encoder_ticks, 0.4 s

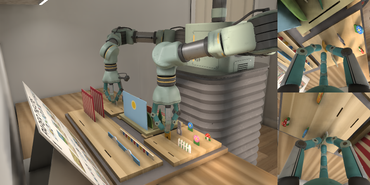R joints 99 51 -108 112 -117 92 -148, 459 -267 60, 0 0 -100, 100 0 0, 15, tips 0 -16 146, 14 8 147, -14 8 146. L joints 102 39 -109 112 -113 90 -135, 459 178 77, 0 0 -100, -100 0 0, 16, tips 0 16 147, 14 -8 146, -14 -8 147. Torso joints 356. Base. Camera 878 736 408, -47 -83 -28, -86 50 -4
3171,2632,816,3317,719,3095,361,15,0,-16,146,14,8,147,-14,8,146,3206,2492,804,3323,767,3069,509,16,0,16,147,14,-8,146,-14,-8,147,356,0,0,2048

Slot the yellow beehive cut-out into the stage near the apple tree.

3171,2632,816,3317,719,3095,361,15,0,-15,146,14,7,146,-15,8,146,3203,2492,803,3326,764,3067,513,5,0,11,147,10,-6,146,-8,-5,147,356,0,0,2048
